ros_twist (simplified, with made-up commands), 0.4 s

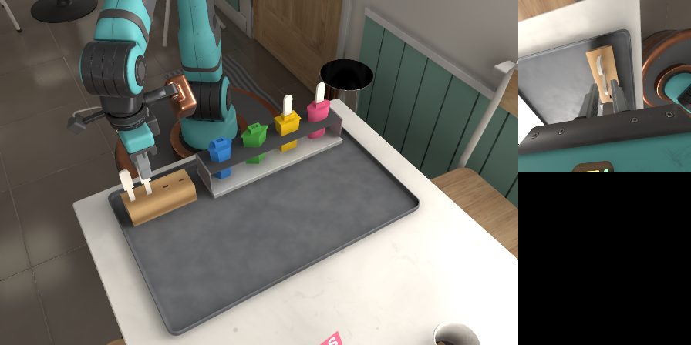R 445 -338 125, 0 0 -100, -100 10 0, 22. Camera 1082 -497 770, -56 38 -73, 57 82 -2

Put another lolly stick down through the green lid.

twist: {linear: {x: -0.001, y: 0.000, z: -0.012}, angular: {x: 0.00, y: 0.00, z: 0.00}}
gripper: {position: 0.022}
